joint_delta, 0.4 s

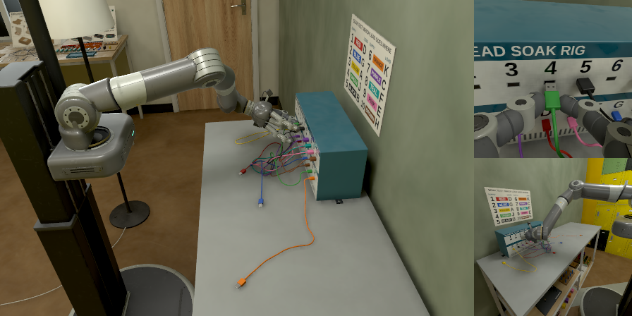R joints -7 76 48 91 70 -100 69, 749 315 152, 91 -22 -34, -21 -98 5, 11, tips 0 -19 176, 30 95 176, 0 15 178, -30 95 176. Torso joints 891. Base. Camera 510 -1015 893, 0 83 -55, 100 -4 -5

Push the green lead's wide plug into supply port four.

R505497499505487512493489t500515494i500501500m500478490r500500500
